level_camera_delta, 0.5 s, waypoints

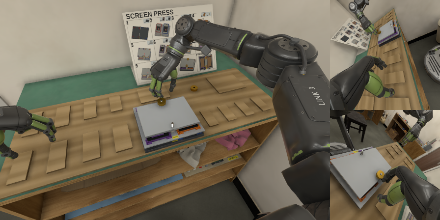R 1 388 468, 0 100 0, -78 0 -63, 41, tips 15 17 124, 23 69 125, 6 77 125, -10 41 66, -21 39 59. L -338 359 223, 0 100 0, -77 0 -64, 70, tips 15 -5 125, 24 -89 125, 6 -90 125, -10 -40 66, -22 -39 59. Base. Head -19 46. Camera 466, 0 72 69, 100 0 0

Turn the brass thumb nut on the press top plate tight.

R515501499500499500503i502507501m500500499r500500500l500500500 L500500500500500500500t500500500i500500500m500500500r500500500l500500500 B500500500
